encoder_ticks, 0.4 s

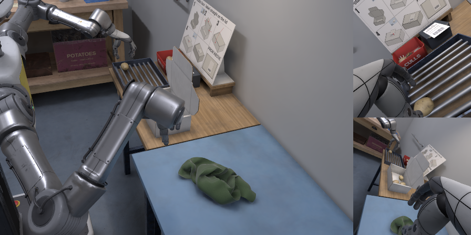R joints 22 80 18 111 117 -88 -21, 503 -428 273, 7 12 -99, 51 85 14, 43, tips 14 21 134, 25 81 136, 6 81 135, -11 81 131. L joints 39 90 -45 125 58 -57 57, 592 417 100, 0 0 -100, -100 0 0, 52, tips 13 -17 134, 25 -85 135, 7 -85 135, -12 -86 132. Torso joints 610. Base. Camera 211 -1155 924, 32 73 -60, 93 -37 4
2298,2959,2254,3316,3377,1047,1804,43,14,21,134,25,81,136,6,81,135,-11,81,131,2489,3077,1536,3469,2705,1402,2694,52,13,-17,134,25,-85,135,7,-85,135,-12,-86,132,610,0,0,2048

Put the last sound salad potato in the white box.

2305,2964,2254,3313,3381,1043,1806,44,14,21,134,25,81,136,6,81,136,-11,82,131,2467,3055,1490,3456,2635,1439,2723,60,12,-13,134,25,-89,135,7,-89,135,-12,-90,132,605,0,0,2048
